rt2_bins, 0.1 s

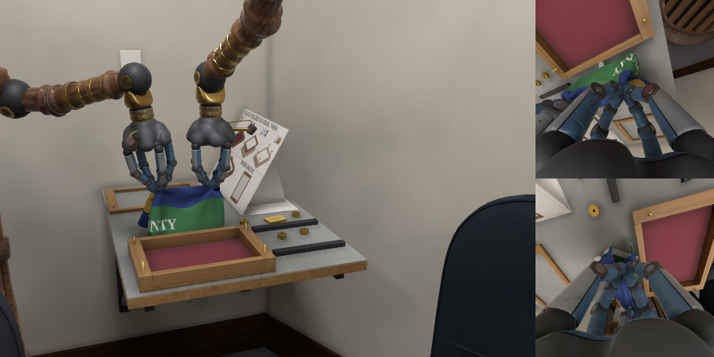R 413 -451 161, 0 0 -100, -93 37 0, 0, tips 0 -8 178, 10 2 178, -3 11 177, -17 1 178. L 333 -323 161, 8 -11 -99, -83 55 -12, 5, tips 0 8 178, 10 -1 178, 0 -17 177, -10 -1 178. Base. Camera -886 -980 587, 92 26 -29, 28 -96 1

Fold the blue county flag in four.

0 119 122 126 128 128 128 254 128 128 128 128 128 128 128 128 128 128 128 128 118 121 127 129 128 130 255 128 128 128 128 128 128 128 128 128 128 128 128 128 128 128
